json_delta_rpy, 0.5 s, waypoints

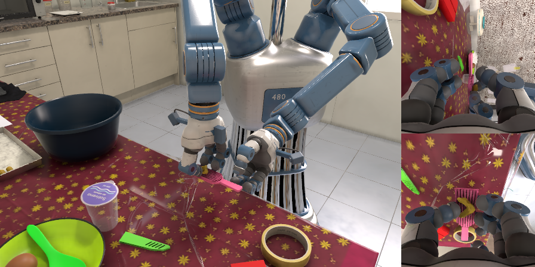R 586 -353 98, 6 -1 -100, -68 73 -5, 20, tips 0 -23 109, 15 20 110, -16 20 109. L 615 -277 89, 68 -70 -22, 15 -17 97, 22, tips 0 23 116, 15 -22 117, -15 -21 117. Camera 1105 -419 466, -87 10 -48, 12 99 -1

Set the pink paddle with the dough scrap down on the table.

{"right": {"position": {"x": 0.1, "y": 0.6, "z": -26.9}, "rotation": {"roll": 0.7, "pitch": -0.2, "yaw": 0.5}, "grip": 0.05, "thumb": {"thumb_x": 0.0, "thumb_y": 11.2, "thumb_z": -7.3}, "index": {"index_x": 0.0, "index_y": -9.6, "index_z": -5.9}, "middle": {"middle_x": 1.0, "middle_y": -6.9, "middle_z": -4.8}}, "left": {"position": {"x": -54.6, "y": 56.3, "z": 27.2}, "rotation": {"roll": -0.3, "pitch": 0.6, "yaw": -0.1}, "grip": 0.20, "thumb": {"thumb_x": 0.0, "thumb_y": 0.8, "thumb_z": 0.1}, "index": {"index_x": 0.0, "index_y": -0.2, "index_z": 0.0}, "middle": {"middle_x": 0.0, "middle_y": -0.6, "middle_z": -0.1}}}
